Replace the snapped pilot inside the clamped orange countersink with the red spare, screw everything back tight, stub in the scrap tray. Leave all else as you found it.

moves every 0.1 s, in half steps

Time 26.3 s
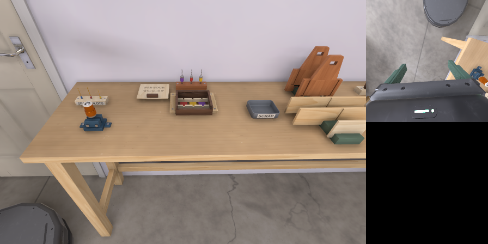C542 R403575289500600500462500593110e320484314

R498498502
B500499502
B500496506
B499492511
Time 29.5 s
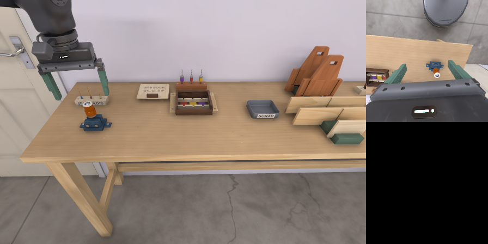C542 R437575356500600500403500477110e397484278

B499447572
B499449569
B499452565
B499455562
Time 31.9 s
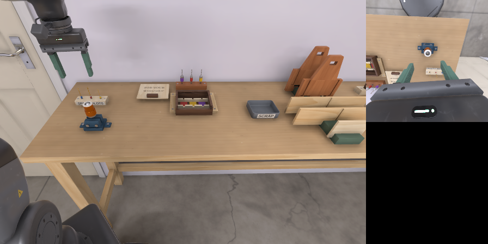C542 R422575382500600500400500494070e428484296

R496500497502600500500
R496502497502592500500
R496504497500576500500
R498518498500544500500
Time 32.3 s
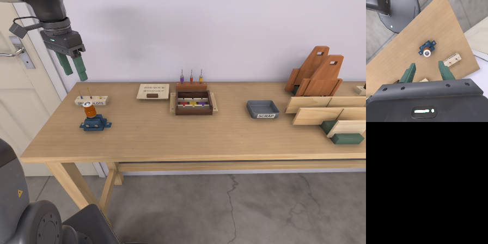C542 R421576382500600500416500554060e428484296

R498536498
R498554498
R498564498
R500552498
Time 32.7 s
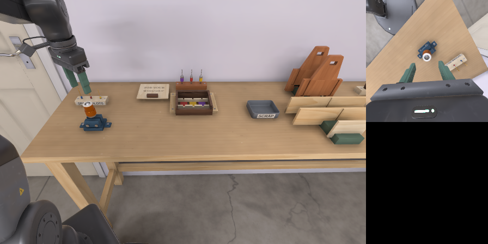C542 R421587382500600500417500556060e427485300

R500532498
R500514498
hold
hold
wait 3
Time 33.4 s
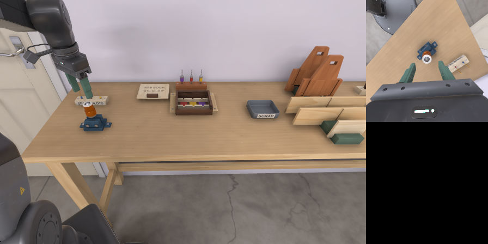C542 R421591382500600500417500556060e426486302

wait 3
R500498498
hold
hold
R500506498500530500500
R500516498500562500500
R500522498500582500500
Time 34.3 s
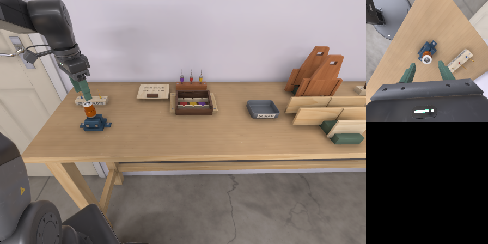C542 R421593382500600500432500574060e426486303

R500524498500592502500
R500524498500596502500
R501526496500598500500
R498526498500598500500
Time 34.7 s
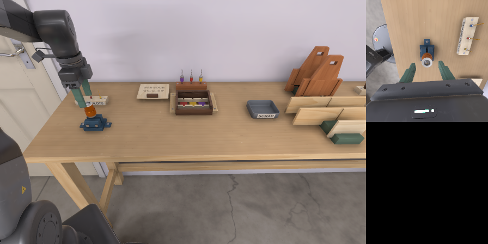C542 R421599382500600500499500600060e425487306

R498524498500596500500
R500524498500596500500
R500526498500598500500
R500526498500592500500
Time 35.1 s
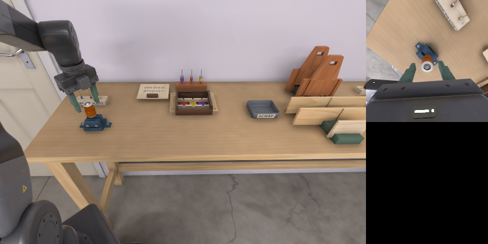C542 R421604382500600500560501580060e424488310

R500524498500580500500
R500522498502548500500
R500520498502516498463
R500512498
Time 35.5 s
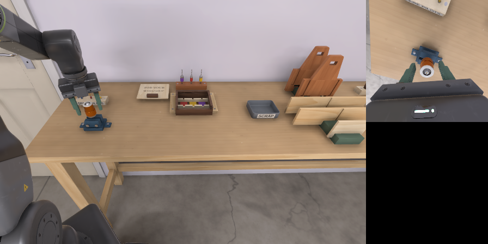C542 R421610382500600500590500543060e423490313

R500504498500500500500
R500498498
hold
hold
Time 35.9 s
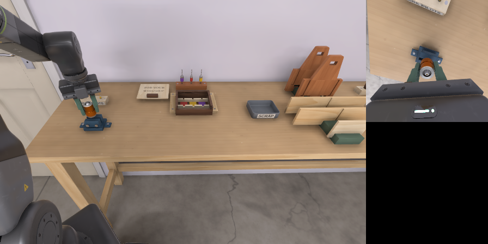C542 R421611382500600500590500543034e423490313

hold
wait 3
R500498498500468500500
R500498498500432500500
R500498498500408500500
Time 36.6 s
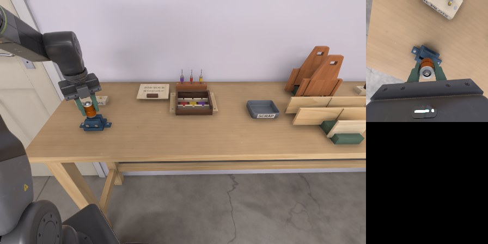C542 R421611382500600500577500564034e423490313

R500498498500392500500
R500498498500384500500
R500498498500384500500
R500498498500384500500
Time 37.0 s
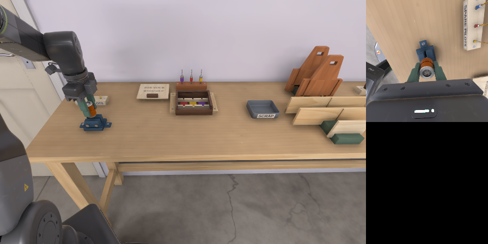C542 R421611382500600500513500599034e423490313

R500498498500384500500
R500498498500384500500
R500498498500382500500
R500498498502382500500
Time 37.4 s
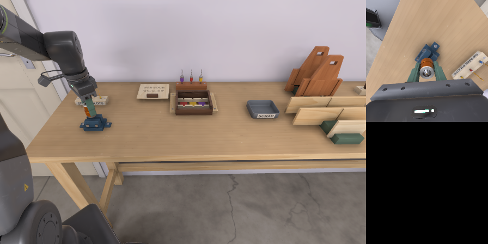C542 R421611382500600500423500564034e423490313

R500498498502384500500
R500498498500384500500
R501498496500384500500
R501498496502384500500
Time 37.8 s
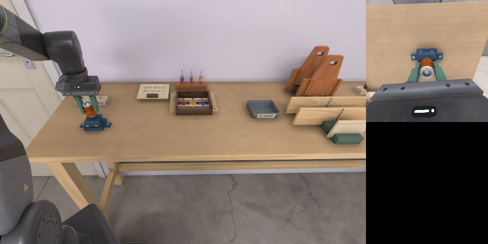C542 R421611382500600500400500491034e423490313

R501498496502384500500
R501498496500384498500
R501498496500384498500
R501498496500384500500
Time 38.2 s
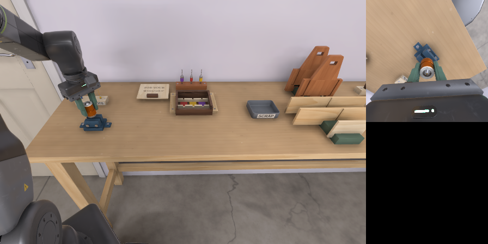C542 R421611382500600500454500411034e423490313

R501498496500384500500
R501498496502384498500
R501498496502384500500
R500498498500382500500
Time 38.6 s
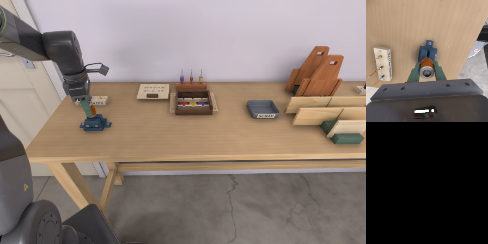C542 R421610382500600500530500404034e423490313

R500498498502382500500
R500498498502384500500
R500498498500388500500
R500498498500402500500
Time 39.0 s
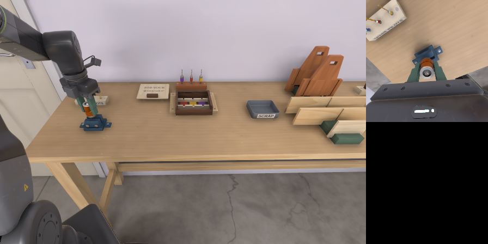C542 R421610382500600500593500463034e423490313

R500498498502422500510
R500498498502456500500
R500498498500486500500
hold
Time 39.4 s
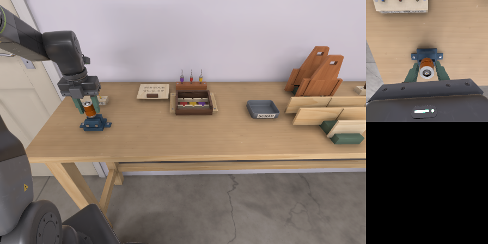C542 R421610382500600500599500510044e423490313

hold
hold
R500500498500532500500
R500500498500566500500
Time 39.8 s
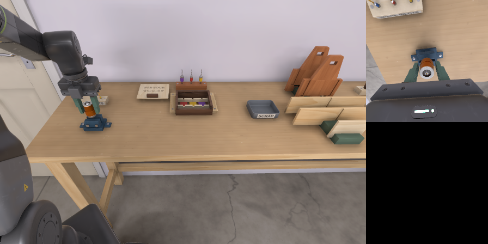C542 R421610382500600500600500493044e423490313

R500498500500592500500
R500498498500608500500
R500500498500614500500
R500498498500616500500
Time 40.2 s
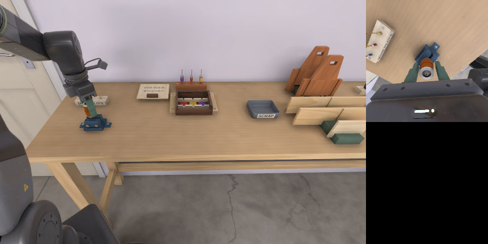C542 R421611382500600500563500422044e423490313

R500498498500616500500
R498498498500616500500
R498500498500616500500
R500500498500616500500
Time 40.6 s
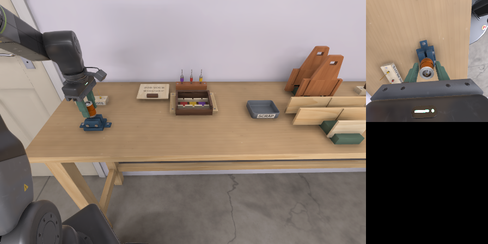C542 R421610382500600500489500401044e423490313

R500498498500616500500
R500498498500616500500
R500498498500616500500
R500500498500616500500
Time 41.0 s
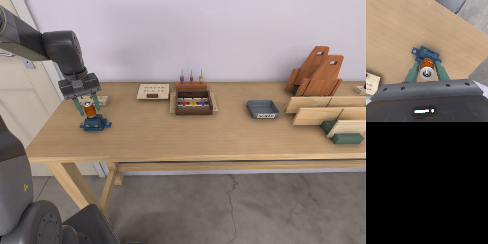C542 R421610382500600500410500456044e423490313

R500498498500616500500
R500498498500616500500
R500498498500616500500
R498500498500616502500
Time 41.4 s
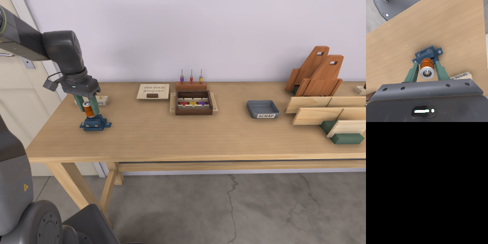C542 R421610382500600500409500542044e423490313

R498500498502616502500
R500498498500616500500
R500498498500616500500
R500500498500616500500
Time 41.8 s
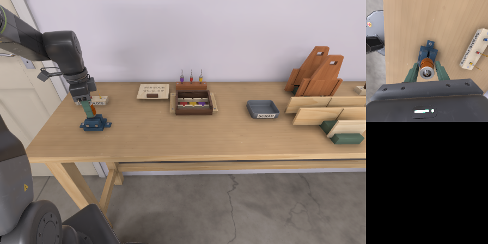C542 R421610382500600500476500597044e423490313

R500498498500616500500
R500498498500616500500
R500498498500616500500
R500498498500614500500
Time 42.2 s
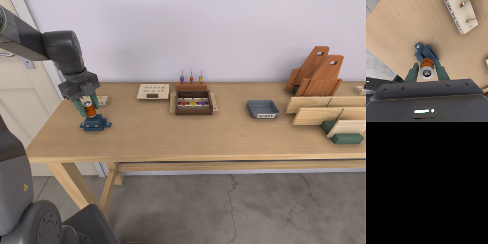C542 R421610382500600500560500580044e423490313

R500500498500598500500
R500500498500578500479
R498498498500544500500
R498498498502514500500
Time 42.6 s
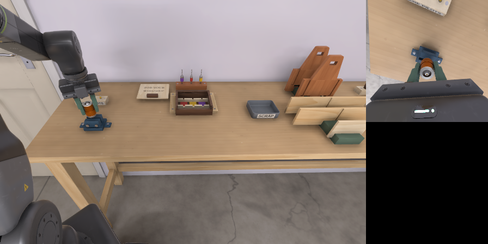C542 R421610382500600500590500543034e423490313

hold
hold
hold
R500498498500468500500
R500498498500434500500
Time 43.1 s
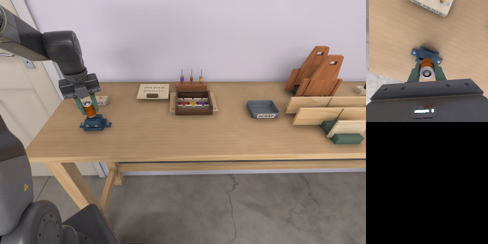C542 R421610382500600500586500552033e423490313

R500498498500408500500
R500498498500392500500
R500498498500386500500
R500498498500384500500
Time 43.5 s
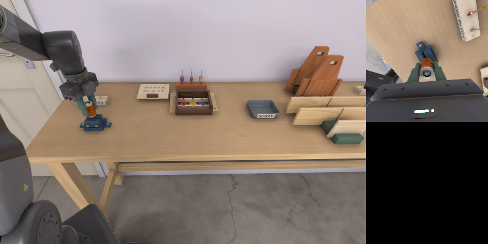C542 R421610382500600500524500597033e423490313

R500498498502384500500
R500498498502384500500
R500498498502384500500
R500498498502384500500
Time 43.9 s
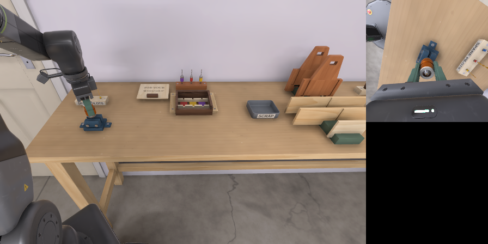C542 R421610382500600500440500580033e423490313

R501498496502382500500
R501498496502382500500
R501498496502384500500
R501498496502384500500
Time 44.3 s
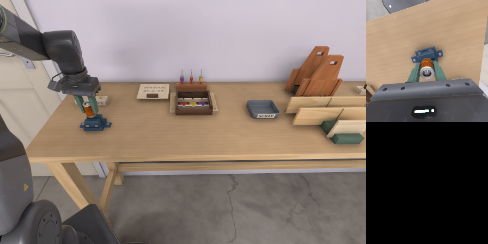C542 R421610382500600500400500502033e423490313

R501498496500384500500
R501498496500384500500
R501498496500384500500
R501498496500384500500
